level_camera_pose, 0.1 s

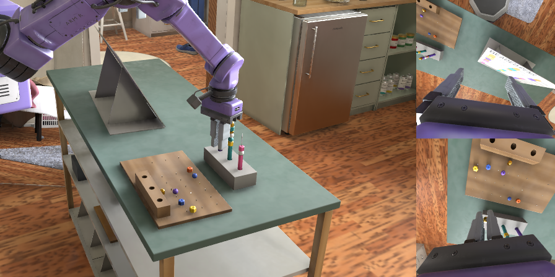R 49 560 1098, -1 100 -1, -76 0 65, 12. L -221 318 1485, 0 100 1, -63 0 77, 94. Base. Camera 721, 2 45 89, 100 -4 0
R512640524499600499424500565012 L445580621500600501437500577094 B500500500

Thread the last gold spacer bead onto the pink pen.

R522635536500600500447500585008 L445580621500600500437500577094
